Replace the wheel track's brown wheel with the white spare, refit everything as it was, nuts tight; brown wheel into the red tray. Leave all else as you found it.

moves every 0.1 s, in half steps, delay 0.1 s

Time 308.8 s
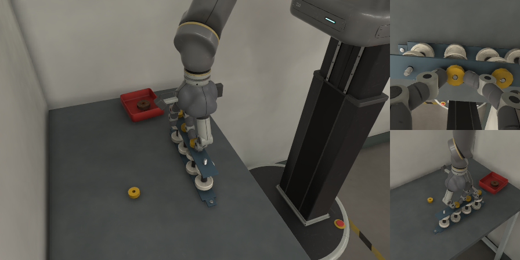C539 R502623396500600500470500595021t500477675i530595676m500521677r470596676e547466395

R501506503500540500500
R501506503500532500500
R501506503500526500500
hold
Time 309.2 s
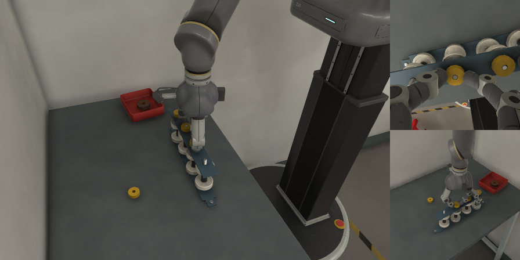C539 R502623396500600500496500600021t500477675i530595676m500521677r470595676e549467392

R501506503501506498500
hold
hold
R501504503500498500500t500522491m500467485
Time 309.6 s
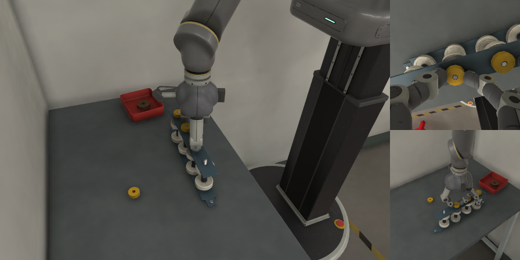C539 R502623396500600500500500600021t500477675i530595676m500521677r470595676e549467392

R501504503500494500500t500508497m500488496
R501504503500494500500t500499500m500501500
R501502503500496500500t500498500m500502500
R501502503501498498500t500497500m500503500
